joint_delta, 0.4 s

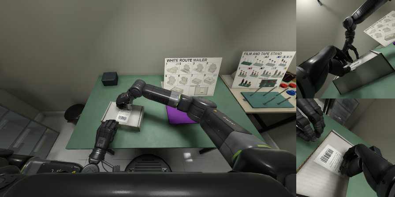R joints 59 5 -76 79 64 -57 -10, 421 155 91, 0 0 -100, 21 98 0, 30, tips 17 24 124, 21 68 125, 4 70 125, -12 71 122, -28 74 109. L joints 30 61 -110 129 -82 -84 115, 288 180 114, 80 -16 -57, -56 11 -82, 18, tips 15 -30 124, 21 -63 125, 4 -63 125, -13 -64 121, -27 -65 109. Torso joints 359. Base. Head 0 52. Camera 66 1 645, 62 0 -79, 0 -100 0

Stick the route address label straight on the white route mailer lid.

R490502496493498510492501t498500500i500501501m500501501r500500500l500500500 L503500502497504504504499t500500500i500500500m500500500r500500500l500500500 B500500500 E501500
